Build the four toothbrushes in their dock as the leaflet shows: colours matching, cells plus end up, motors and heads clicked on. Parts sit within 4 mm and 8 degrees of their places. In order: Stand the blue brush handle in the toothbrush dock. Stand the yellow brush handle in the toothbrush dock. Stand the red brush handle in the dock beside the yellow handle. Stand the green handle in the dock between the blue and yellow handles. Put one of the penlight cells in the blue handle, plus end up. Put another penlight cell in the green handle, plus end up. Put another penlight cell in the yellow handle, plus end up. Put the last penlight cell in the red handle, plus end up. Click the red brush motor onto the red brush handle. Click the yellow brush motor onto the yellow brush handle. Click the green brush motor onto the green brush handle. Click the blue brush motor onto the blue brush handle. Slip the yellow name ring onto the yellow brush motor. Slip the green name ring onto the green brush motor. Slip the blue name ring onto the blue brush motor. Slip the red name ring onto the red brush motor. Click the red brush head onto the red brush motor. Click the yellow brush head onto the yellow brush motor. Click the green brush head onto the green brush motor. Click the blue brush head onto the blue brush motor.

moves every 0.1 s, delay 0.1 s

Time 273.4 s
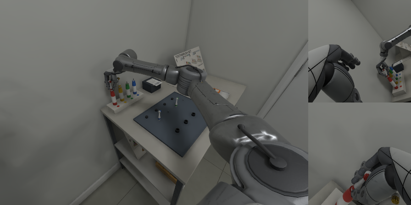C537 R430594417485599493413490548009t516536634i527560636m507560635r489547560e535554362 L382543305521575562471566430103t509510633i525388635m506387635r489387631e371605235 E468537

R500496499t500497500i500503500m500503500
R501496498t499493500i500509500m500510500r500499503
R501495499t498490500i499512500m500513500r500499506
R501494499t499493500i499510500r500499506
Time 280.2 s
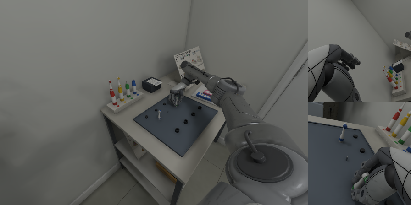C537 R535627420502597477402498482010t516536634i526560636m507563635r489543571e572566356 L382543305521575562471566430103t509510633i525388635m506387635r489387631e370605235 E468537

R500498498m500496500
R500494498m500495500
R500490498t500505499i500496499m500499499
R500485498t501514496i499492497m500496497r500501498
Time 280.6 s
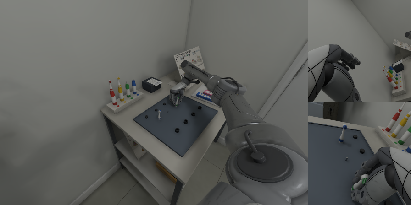C537 R535626420502597477402498482010t516534634i525562636m507559636r489543571e573565356 L382543305521575562471566430103t509510633i525388635m506387635r489387631e370605235 E468537

R499482498t501514496r500500497
R497483498500503500500t501514496i498492497m500495497r500500497e504489499
R494485499500508500500t501513496m499494497r500500497e508492499
R488483501500513500500t501514496i498491497r500500497e511494497
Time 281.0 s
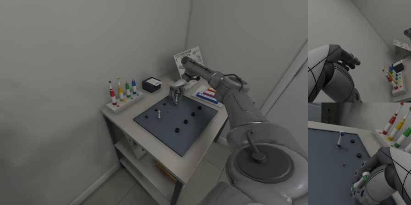C537 R534619420501597477401498487006t517538634i526560635m507559634r489544567e577561355 L382543305521575562471566430103t509510633i525388635m506387635r489387631e370605235 E468537

R480481503500516501500t501515495i498490496m499493497r500500497e510494497
R472479504500518501500t501517494i498489496r500501497
R467479505500519501500t501518493i497488495m500493496r500501497
R463478507501520500500t501519493r500501497
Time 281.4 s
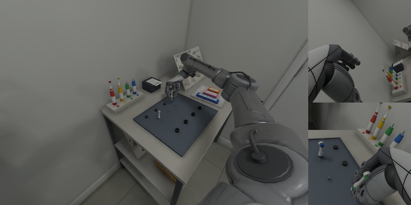C537 R523611423495597477401498513004t517539633i526560635m506558634r489545564e581558353 L382543305521575562471566430103t509510633i525388635m506387635r489387631e370605235 E468537

R461478507501520500500t501519493i497486495m500492496r500501497
R459478508501520501500t501519493
R457477508501519501500t501519493r500501499
R456478508501519501500t501519493i495485494m500494498r500501499
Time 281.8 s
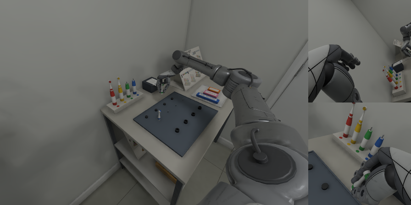C537 R506603427489597479409499540001t517540633i528561636m506553632r489546561e580554354 L382543305521575562471566430103t509510633i525388635m506387635r489387631e370605235 E468537

R455478508501520501500t501519493i494483493m500498500e484490507
R455479508501520501500t501519493m500499500
R454479508501520500500t501519493
R455480509501519500500t500519493i497482493m501501501
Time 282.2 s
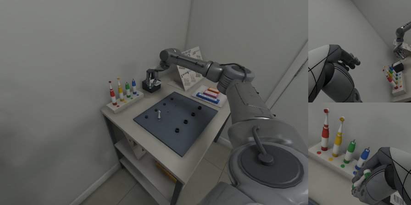C537 R487594431484597483424499565000t517541633i525562636m506552632r489546560e572550357 L382543305521575562471566430103t509510633i525388635m506387635r489387631e371605235 E468537

R455480508501519500500t500518493
R457482508501520500500t500518493i496481492
R458484508502520500500t500518493
R460486507502520500500t500518493
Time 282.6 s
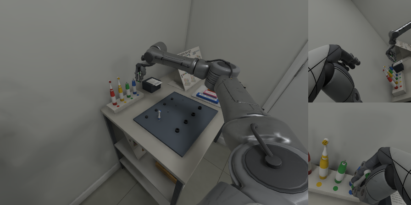C537 R468587435480597488445499584000t517541633i527562636m507553633r489546560e559548361 L382543305521575562471566430103t509510633i525388635m506387635r489387631e371605235 E468537

R462488506501520500500t500518493i496483493
R467491506501519500500t500518493m500501501
R471495505501518500500t500518493i496481492m500502501
R479500503501516500500t500518493i495480492
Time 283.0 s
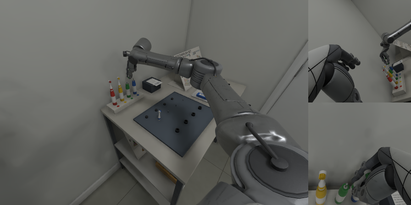C537 R454584439477597494470499595000t517541633i528561636m506553633r489546560e544547362 L382543305521575562471566430103t509510633i525388635m506387635r489387631e371605235 E468537

R487505501501513500500t500518493m500501500e479501500
R494508500501508500500t500518493m500499500e487502500
R499508499501504500500t500518493i493482492e492505501
R501506499t499512496i493485493m500503501
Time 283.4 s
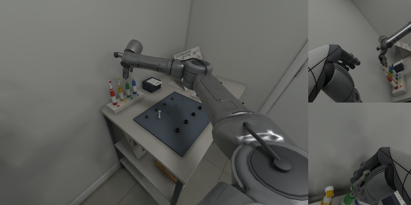C537 R450587439476597497483498599000t517541633i529560636m506554633r489546560e540548362 L382543305521575562471566430103t509510633i525388635m506387635r489387631e371605235 E468537

Rt499512496
Rt499512496i495484493m501503502
Rt499512496m501504502
Rt499513496i496482493
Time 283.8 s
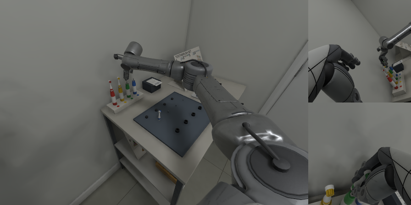C537 R450588439476597498483498599001t517540633i527561636m506554633r489546560e540549362 L382543305521575562471566430103t509510633i525388635m506387635r489387631e371605235 E468537

Rt499513496
Rt499514495m500503502
R502499499t499514495i495481492
Rt499514495
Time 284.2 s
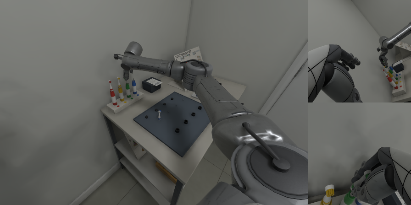C537 R450588439476597498483498599001t517541634i527562636m506554633r489546560e540549362 L382543305521575562471566430103t509510633i525388635m506387635r489387631e371605235 E468537

Rt499515495i495480492
Rt499515494m501503501
Rt499516494m501502501
R500499499501500499500t499516494i495481492
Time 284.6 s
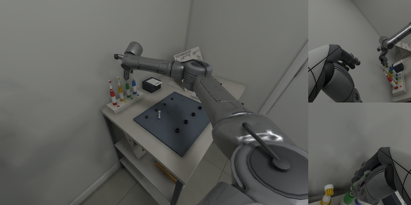C537 R451588439476597498483498599001t517541633i526562637m506554633r489546560e540549362 L382543305521575562471566430103t509510633i525388635m506387635r489387631e371605235 E468537

R501499499502498498500t499516494
R501500498504496496500t499517494i496481492m500503502
R501501497506494493500t499517493
R500500497506494493500t499517494
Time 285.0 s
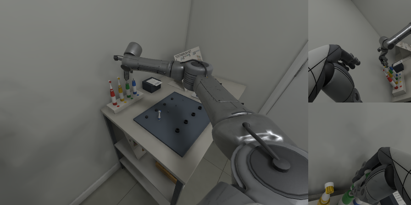C537 R451588439483598502478494597001t517541633i526562637m506554634r489546560e540548362 L382543305521575562471566430103t509510633i525388635m506387635r489387631e371605235 E468537

R500500498504496495500t498517493i495478490
R501501498502498497500t498517493m501502501
R501503499t498518493i496480491
R501505499t498518493m501504502
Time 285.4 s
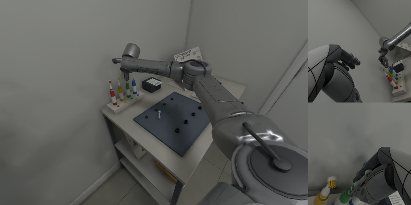C537 R451589439488599505473491596002t517540633i523564637m506552633r489546560e540548362 L382543305521575562471566430103t509510633i525388635m506387635r489387631e371605235 E468537

R501505499t497515495i500481493m501505502
R501504498t497511496i498484494
R500502498t496511496i497482493
R500501499t497512495i495481492m500502501
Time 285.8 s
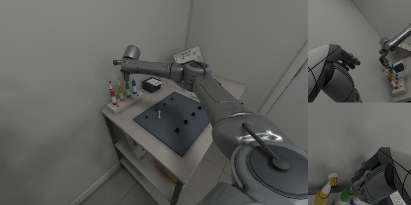C537 R451591439487599505473491596001t517541633i527562636m507554634r489546560e540550363 L382543305521575562471566430103t509510633i525388635m506387635r489387631e371605235 E468537

Rt497515494i495480491
Rt497518493i494479491m500501501
R501501499t497518493
R501503499t497518493i497481492
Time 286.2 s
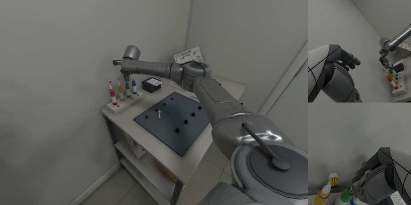C537 R451591439487599505473491596002t517540633i521564637m506552633r489546560e540550362 L382543305521575562471566430103t509510633i525388635m506387635r489387631e371605235 E468537

R501505499t497519493m501504502
R500507499t497519493i501478491
R500507499t496518493i495478490m500501500
R501507499t498518493i494482492m499493495
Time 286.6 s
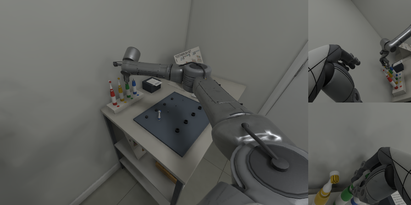C537 R451593439487599506473491596003t517540633i526562636m507556635r489546560e540551362 L382543305521575562471566430103t509510633i525388635m506387635r489387631e371605235 E468537

R501508498t498518493i496481492m499495496
R501509499t497519493m500497498
R501511499t497519493i498478491m500501501
R501512499t497518493
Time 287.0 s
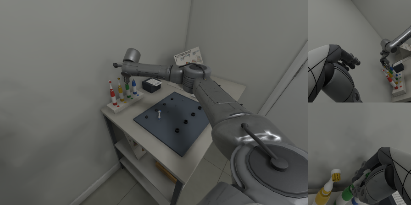C537 R451595440487599506473491596000t517540633i528562636m506552632r489546560e540552363 L382543305521575563471566430103t509510633i525388635m506387635r489387631e371605236 E468537

R501510500t498517494i494482493m500497499
R501508499t498517494
R501506498t499517494
R501507499t498517494
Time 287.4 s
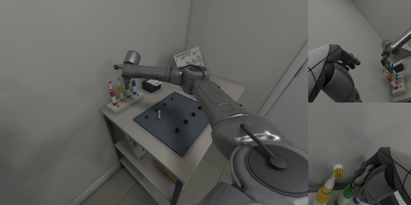C537 R451597439487599506473491596000t517540633i526562637m506550631r489546560e540553363 L382543305521575563471566430103t509510633i525388635m506387635r489387631e371605236 E468537

Rt498517494m500499499
Rt498517494
Rt498517494
R501500500500500500500t498517494
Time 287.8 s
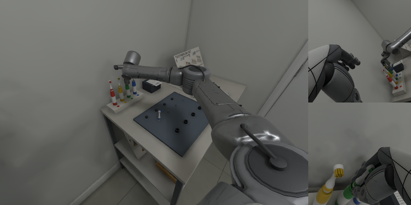C537 R451597440487599506473491596000t517540633i526562637m506550631r489546560e540553363 L382543305521575563471566430103t509510633i525388635m506387635r489387631e371605236 E468537

Rt498517494
Rt498517494i496481492
Rt498517494
Rt498517494
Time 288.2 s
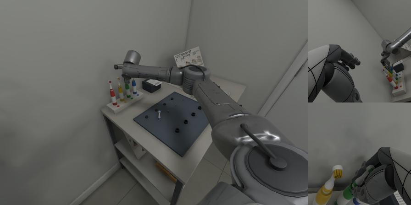C537 R451597440487599506473491596000t517540633i526562637m506550631r489546560e540553362 L382543305521575562471566430103t509510633i525388635m506387635r489387631e371605235 E468537

R501499499t498518494
Rt498518494
Rt498518493i496481492
Rt498518493
R501499499t498518493
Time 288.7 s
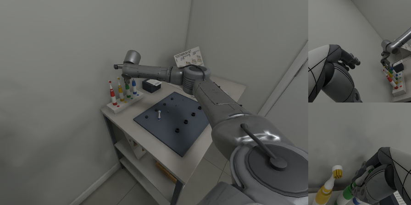C537 R451596439487599506473491596000t517540634i525562636m506550631r489546560e540553362 L382543305521575562471566430103t509510633i525388635m506387635r489387631e371605235 E468537

Rt498518494
Rt498517494
Rt497518494
Rt497517494
Rt499508497i499491497
Rt500500499i500501500
Rt500499500m500501500
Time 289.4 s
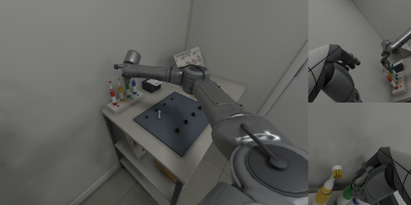C537 R451596440487599506473491596001t517539634i526562637m506549631r489546560e540553362 L382543305521575562471566430103t509510633i525388635m506387635r489387631e371605235 E468537

Ri499501500
Rt500499500m500502500
Rt500499500i500501500m500503501
Rt499495500i499505499m500509501r500499501
Rt498490500i500509498m501519503r500498505
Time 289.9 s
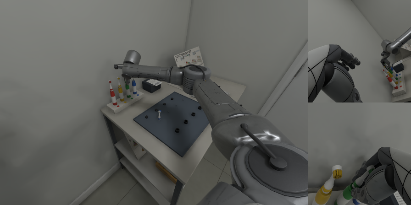C537 R451596439487599506473491596005t516537634i525565637m506552631r489546560e540553362 L382543305521575562471566430103t509510633i525388635m506387635r489387631e371605235 E468537

Rt498490500m501519503r500499507
Rt499494500i501505500m500513503r500500507
Rt500499500i500501500m500505502r500499506
hold
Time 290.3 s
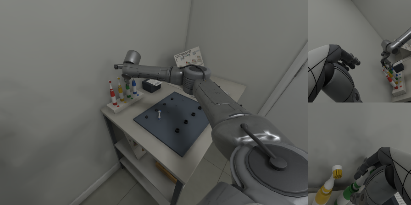C537 R451597439487599506473491596029t515527634i525573635m507571634r489545567e540553362 L382543305521575562471566430103t509510633i525388635m506387635r489387631e371605235 E468537

R501498498499500501500i500499500r500499503
R500498498498500502500
R500496499496500504500
R500493500494500506500
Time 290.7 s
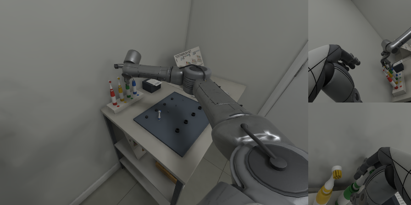C537 R451596439485599504474492596028t515528634i525573635m507572635r489544571e540553362 L382543305521575562471566430103t509510633i525388635m506387635r489387631e371605235 E468537

R501491501494500506500
R501493500496499505500
R501496499498500503500
R501498499499500501500
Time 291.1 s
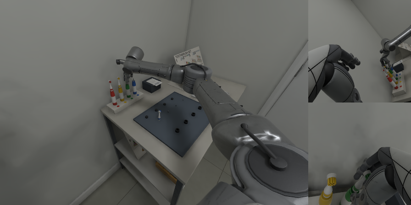C537 R450594439478597496473497596028t515528634i525573635m507572635r489544571e541552362 L382543305521575562471566430103t509510633i525388635m506387635r489387631e371605235 E468537

hold
R500499499
Rt500499500
Rt500503500i500496500m500496500
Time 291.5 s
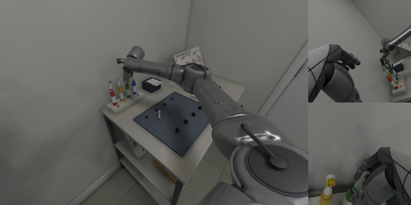C537 R450593440477597496473498596028t515528634i525573635m507572635r489544571e541552362 L382543305521575562471566430103t509510633i525388635m506387635r489387631e371605235 E468537

Rt501504500i500495500m500495500
R501498499i500495500m500495500
Rt501503500i500495500m500495500
Rt500503500i500495500m500495500
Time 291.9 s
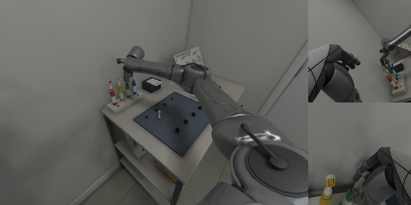C537 R450593440477597496473498596019t516532634i525567636m507566635r489544571e540552362 L382543305521575562471566430103t509510633i525388635m506387635r489387631e371605235 E468537

Ri500495500m500495500
Rt500503500i500494500m500495500
Rt501503500i500494500m500495500
Rt501504501i500494500m500495500
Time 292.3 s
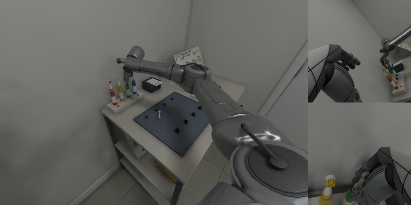C537 R450593440477597496473498596010t516535634i526560636m507561636r489544571e540552362 L382543305521575562471566430103t509510633i525388635m506387635r489387631e371605235 E468537

Rt500501500i500497500m500499500
Rt501509497i499496498m500496498r500500499
Rt502518493i498493496m499493495r500500497
Rt502523491i497490495m499490494
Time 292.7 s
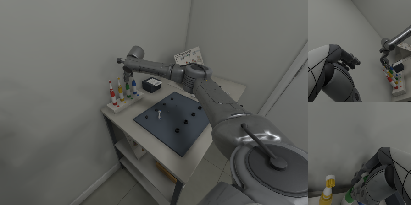C537 R450593440477597496473498596006t516536634i526558635m507559635r489544570e540552362 L382543305521575562471566430103t509510633i525388635m506387635r489387631e371605235 E468537

Rt502521493r500500497
Rt502520493i498489496m499489495r500500497
Rt502520493i498489496r500500497
Rt501520493r500500497
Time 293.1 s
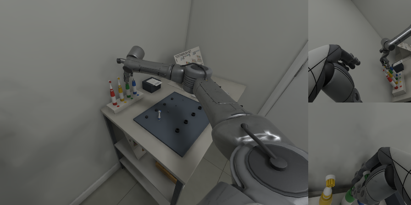C537 R450593440477597496473498596005t517538633i526558635m506559635r489544567e540552362 L382543305521575562471566430103t509510633i525388635m506387635r489387631e371605235 E468537

Rt501520493r500501497
Rt501520493r500501497
Rt501520493r500501497
Rt501520493
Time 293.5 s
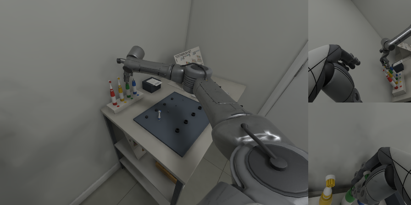C537 R450593440477597496473498596004t517538634i526558635m506559635r489545562e540552362 L382543305521575562471566430103t509510633i525388635m506387635r489387631e371605235 E468537

Rt501520493r500501498
Rt501520493
Rt501520493r500502499
Rt501520493
Rt500519493
Rt500519492m500489494
R500501498t501523491i497488495m500487494
R500503498t501523490m500487493
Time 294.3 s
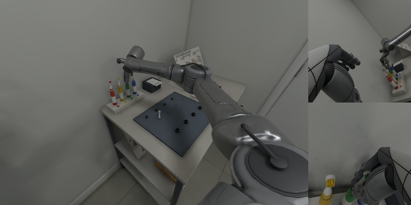C537 R450593440477597496473498596004t517538634i526558635m506559635r489547560e540552362 L382543305521575562471566430103t509510633i525388635m506387635r489387631e371605235 E468537

R501505499t501523491
R501508499t500523491
R501510499t500523491
R501512499t500523491
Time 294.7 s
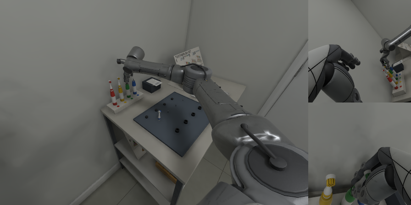C537 R450594440477597496473497596004t517538633i526557635m506559635r489547560e540553363 L382543305521575563471566430103t509510633i525388635m506387635r489387631e371605236 E468537

R501513500t500523491
R501515500t500523491
R501516499t500523491
R501516499t500523491i496488495
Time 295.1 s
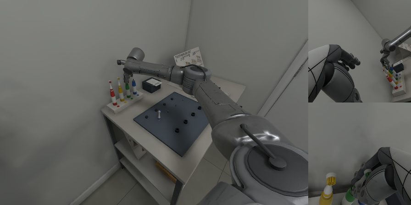C537 R450595440476597496473497596004t517538633i527557635m506558634r489547560e540554363 L382543305521575563471566430103t509510633i525388635m506387635r489387631e371605236 E468537

R501514499t502524490m500490496
R502515499t502524490
Rt502524491
Rt502525491
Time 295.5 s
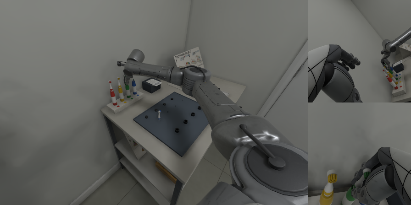C537 R450596441476597497473497596003t516538633i526557635m507556632r489547560e540555363 L382543305521575563471566430103t509510633i525388635m506387635r489387631e371605236 E468537

Rt502525490
Rt503525490
R501500501500500500500t503525490
Rt503525490
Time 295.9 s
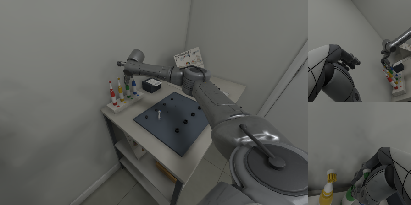C537 R450596441477597497473497596004t516537634i526557635m507556633r489547560e540554363 L382543305521575563471566430103t509510633i525388635m506387635r489387631e371605236 E468537

R500502500t502525490
Rt502525490
Rt502525490
Rt502525490
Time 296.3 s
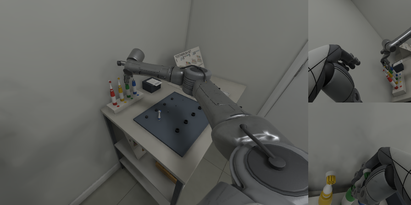C537 R450596440477597497473497596004t516537634i526558635m507556633r489547560e540554363 L382543305521575562471566430103t509510633i525388635m506387635r489387631e371605235 E468537

Rt502525490
R501499499t502525490
Rt502525490
Rt502524490m499490495
Rt502524490
R500500499t502521493i497489496m499491496
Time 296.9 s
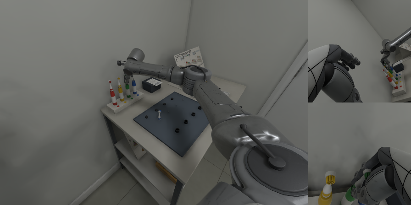C537 R450596440477597497473497596004t516537633i526558635m507556633r489547560e541554362 L382543305521575562471566430103t509510633i525388635m506387635r489387631e371605235 E468537

Rt501509497i499495498m500496498
Rt500499500i500500499m501500500
Ri500501500m500501500
hold
Rt500500499i500501500m500502500
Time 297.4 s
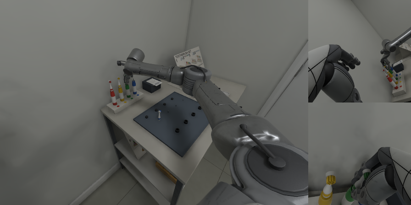C537 R450596440477597497473497596007t516535634i526559635m507557633r489547560e540554362 L382543305521575562471566430103t509510633i525388635m506387635r489387631e371605235 E468537

Rt500499500i500502500m500503501
Rt499495500i500508499m500510501r500499502
Rt498491500i500515499m500516502r500497506
Rt499493500i500512499m500519502r500497507
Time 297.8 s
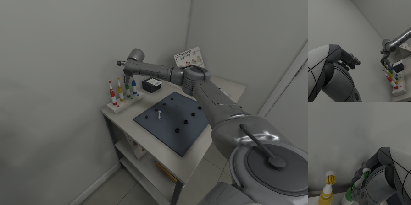C537 R450596440477597497473497596011t516533634i526562635m507559633r489547561e540554362 L382543305521575562471566430103t509510633i525388635m506387635r489387631e371605235 E468537

Rt499497500i499507500m500510501r500498507
Rt500501501i499501501m500501501r500499505
Ri500499501
Rr500500502
